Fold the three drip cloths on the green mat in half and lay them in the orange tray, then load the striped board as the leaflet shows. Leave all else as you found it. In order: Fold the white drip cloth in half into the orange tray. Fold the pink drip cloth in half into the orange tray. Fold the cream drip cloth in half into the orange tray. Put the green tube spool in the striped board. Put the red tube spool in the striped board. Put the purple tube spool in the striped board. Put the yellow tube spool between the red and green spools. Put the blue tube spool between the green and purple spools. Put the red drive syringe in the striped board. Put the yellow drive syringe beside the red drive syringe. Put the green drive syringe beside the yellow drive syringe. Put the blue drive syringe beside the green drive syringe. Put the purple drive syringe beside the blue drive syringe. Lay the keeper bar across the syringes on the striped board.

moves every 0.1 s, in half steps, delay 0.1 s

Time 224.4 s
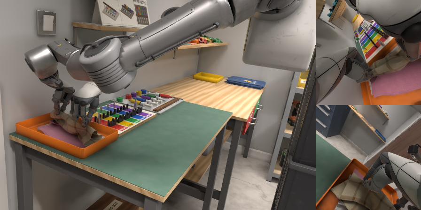C517 R448589457485599494455488411000t515531634i520543631m507549568r489547560e523498529 L421588482480598510454500411000t517459635i518445635m507452568r489454560e479525396

R504474500504500498500t503529489 L506476499t504470487
R506474501504500498500t503529489 L506474501t504470487
R506470501504500496500t503529489 L506472503t504470487
R506470503504500496500t503529489 L508470505t504470487
R508470505506500497500t503529489 L508470505t504470487
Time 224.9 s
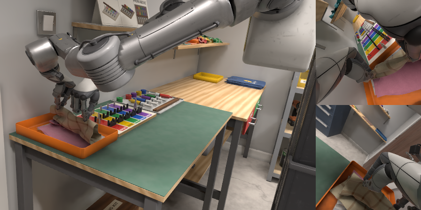C517 R449583457488599498455492411000t515531634i520543631m507549568r489547560e521490529 L422582482480597510455500411000t517459635i518445635m507452568r489454560e479524394

R508472505506500497500t503529489 L510470505t504470487
R508472505506500497500t503529489 L510472505t504470487
R508474505506500497500t503529489 L509474507t504470487
R511478509506500497500t503529489 L509476509t504470487
R513480513t503529490 L513478513t504470487
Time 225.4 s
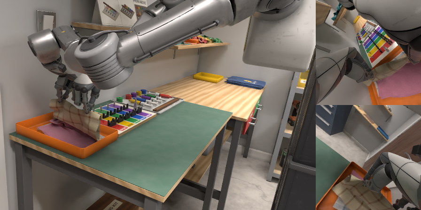C517 R450577458490599503455499411000t515531634i520543631m507549568r489547560e518479528 L423576483480597510455500411000t517459635i518445635m507452568r489454560e478523393

R516482518t503529490 L516480518t504470487
R519484524t503529489 L521482524t504470487
R523486529t503529489 L523484529t504470487e496494514
R523488529t503529489 L523488529t504470487
R523492527t503529490 L521492526t504470487
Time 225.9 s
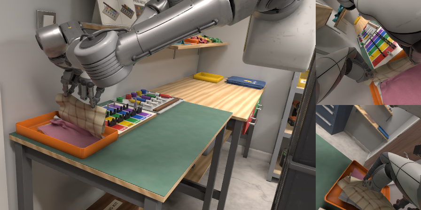C517 R454574464491599504455500411000t515531634i520543631m507549568r489547560e519472532 L427572489480598510455500411000t517459635i518445635m507452568r489454560e477522394

R521498528t503529490 L521498528t504470487
R519504528t503529489 L519502528t504470487
R515510526t503529489 L517506524t504470487
R512514515t503529489 L512510517t504470487
R507518507t503529490 L507518507t504470487
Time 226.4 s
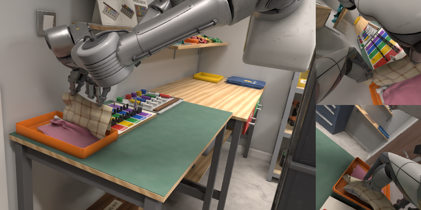C517 R458575470491599504455500411000t515531634i520543631m507549568r489547560e521472539 L431573495480598510454500411000t517459635i518445635m507452568r489454560e477523398

R504522500t503529490 L504522500502500502500t504470487
R502524498t503529489 L502524498t504470487
R500524496t503529489 L500524496t504470487
R499522492t503529489 L499522492t504470487
R498518486t503529490 L498520486t504470487
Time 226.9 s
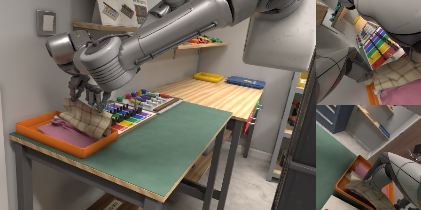C517 R458581470491600504455500411000t515531634i520543631m507549568r489547560e522477539 L431579495480597511454500411000t517459635i518445635m507452568r489454560e479525399

R492516479t503529490 L492516479t504470487
R491516473t503529489 L489514473t504470487
R487514472t503529489 L487512470t504470487
R489512473t503529489 L489512473t504470487
R490512477t503529490 L491512475t504470487
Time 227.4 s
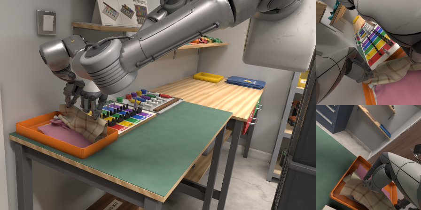C517 R455586464491600504455500411000t515531634i520543631m507549568r489547560e520483533 L428583489479597511454500411000t517459635i518445635m507452568r489454560e480526396

R492514479t503529490e501536476 L492514479498500500500t504470487
R492514481t503529489 L494514481t504470487
R494514481500502502500t503529489 L494512483t504470487
R496512483t503529489 L494512483t504470487
R496512483t503529490 L496510485t504470487
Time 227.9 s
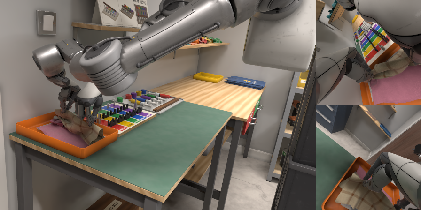C517 R452590459491599504454500411000t515531634i520543631m507549568r489547560e520489527 L425587484480597510454500411000t517459635i518445635m507452568r489454560e480526394

R496510485t503529490 L497510488t504470487
R497508488t503529489 L497508490t504470487
R497508492t503529489 L499508490t504470487
R499508492t503529489 L499506492t504470487
R501506492t503529490 L501504494t504470487
